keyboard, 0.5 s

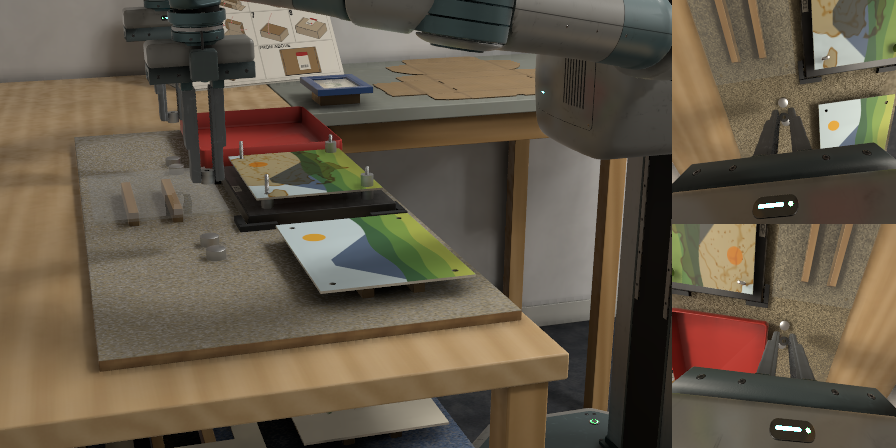R -265 340 1626, 1 100 0, -97 1 -26, 17. L -167 340 1264, 1 100 1, 97 -1 26, 17. Base. Camera 452, 0 31 95, 100 1 0

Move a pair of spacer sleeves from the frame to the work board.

R> a42 f63 w23 x4 L> a28 f63 s41 x4
